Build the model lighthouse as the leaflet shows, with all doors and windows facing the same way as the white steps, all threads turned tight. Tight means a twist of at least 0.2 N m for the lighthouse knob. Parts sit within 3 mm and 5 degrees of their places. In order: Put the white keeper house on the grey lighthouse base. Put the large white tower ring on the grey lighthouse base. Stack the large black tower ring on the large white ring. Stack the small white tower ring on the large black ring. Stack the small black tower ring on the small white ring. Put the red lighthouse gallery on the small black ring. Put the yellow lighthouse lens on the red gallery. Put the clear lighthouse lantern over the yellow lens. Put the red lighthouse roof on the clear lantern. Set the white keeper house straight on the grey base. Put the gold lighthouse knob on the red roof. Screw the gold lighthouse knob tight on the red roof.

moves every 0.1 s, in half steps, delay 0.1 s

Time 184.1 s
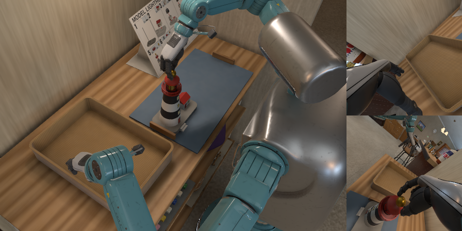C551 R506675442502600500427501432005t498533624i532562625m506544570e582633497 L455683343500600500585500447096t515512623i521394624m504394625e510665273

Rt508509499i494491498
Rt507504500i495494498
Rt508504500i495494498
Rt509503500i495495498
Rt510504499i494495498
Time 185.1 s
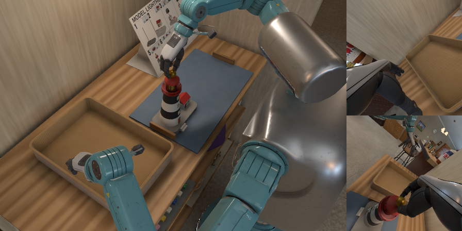C551 R506675443502600500427501432009t510530625i518565626m506544570e582633497 L455683343500600500585500447096t515512623i521394624m504394625e510665273

Rt504498500i498503500
Rt502495500i498505500
Rt500496500i500505500
Rt493498500i506502500
Rt486503500i513497500
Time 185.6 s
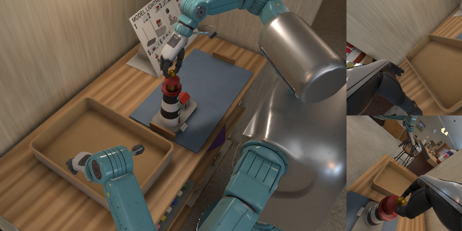C551 R506675442502600500427501432016t515526625i515570626m506544570e582633497 L455683343500600500585500447096t515512623i521394624m504394625e510665273

Rt484507500i515493500
Rt489509499i511492499
Rt498509499i503492499
Rt505510499i497491498
Rt508510499i494490498
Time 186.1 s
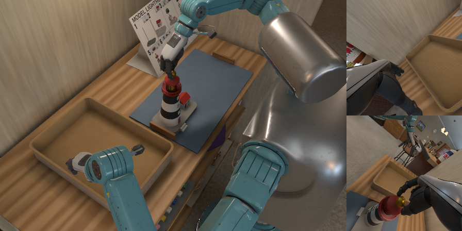C551 R506675442502600500427501432003t499535624i531561625m506544570e582633497 L455683343500600500585500447096t515512623i521394624m504394625e510665273

Rt508505500i495493499
Ri495494498
Rt508504500i494494498
Rt509504499i494495497
Rt510504498i493495497
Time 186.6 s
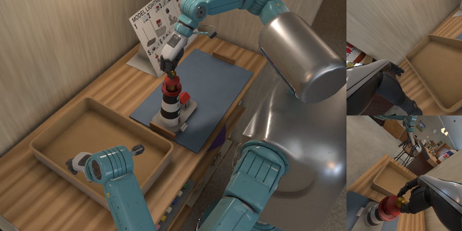C551 R506675442502600500427501432003t503534625i526562626m506544570e582633497 L455683343500600500585500447096t515512623i521394624m504394625e510665273

Rt511505498i493494498
Rt511506498i493493498
Rt510508498
Rt509509498i497492498
Rt504499500i498501500
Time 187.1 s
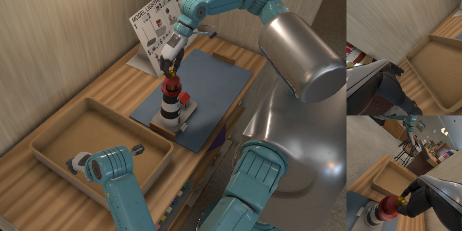C551 R506675443502600500427501432010t512530625i517565626m506544570e582633497 L455683343500600500585500447096t515512623i521394624m504394625e510665273

Rt502496500i498504500
Rt501496499i499505499
Rt496497499i504503499
Rt489501500i511500500
Rt484506500i515495500
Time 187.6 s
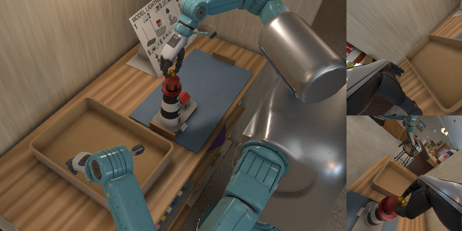C551 R506675442502600500427501432017t513525624i517570625m506544570e582633497 L455683343500600500585500447096t515512623i521394624m504394625e510665273

Rt485508500i513492500
Rt494509500i506491500
Rt503510499i499491499
Rt508511499i494490498
Rt509506500
